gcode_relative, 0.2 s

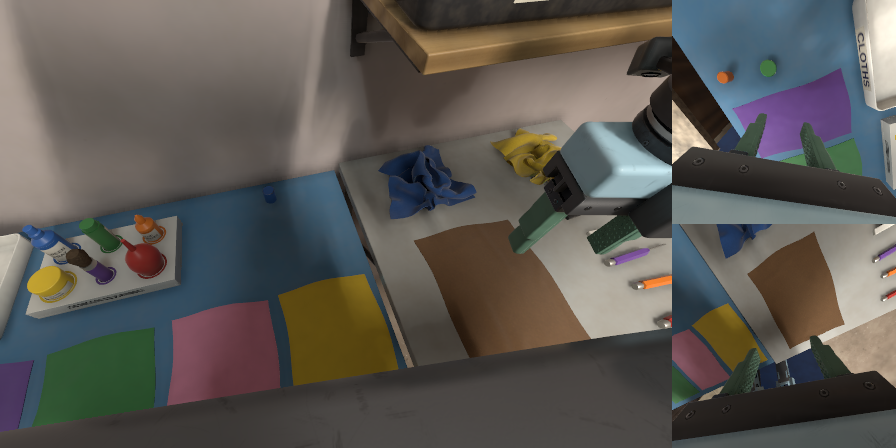R 314 -250 233, 2 0 -100, -15 -99 0, 70. L 203 566 98, -1 0 -100, 88 -47 -1, 48. Base. Head -8 56. Camera 198 -10 478, 55 -8 -83, -14 -99 0

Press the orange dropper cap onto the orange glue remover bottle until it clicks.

T2 G91 G1 X-31.6 Y25.8 Z-9.9 A-0.7 B-0.2 C4.8 S48.1
